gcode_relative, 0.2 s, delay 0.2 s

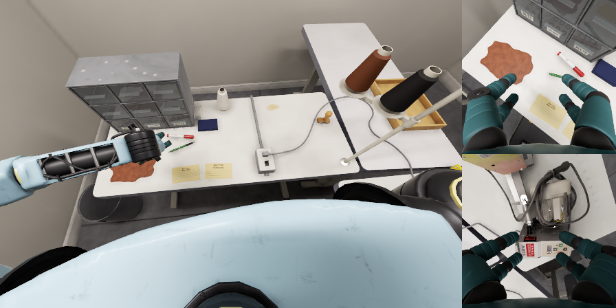R -90 -716 194, 6 -1 -100, -75 66 -5, 53, tips 19 -35 118, 19 35 118, -19 34 118, -19 -34 118. L 438 210 188, 48 26 -84, 48 -88 0, 68, tips 18 42 131, 19 -42 131, -19 -42 131, -19 42 131. Base. Head -12 65. Camera 111 -14 715, 42 -9 -90, -21 -98 0

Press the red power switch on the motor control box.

T1 G91 G1 X0.2 Y2.0 Z3.0 A0.0 B0.0 C0.0 S53.9
T2 G91 G1 X-0.2 Y0.4 Z0.0 A0.0 B0.0 C0.0 S67.9
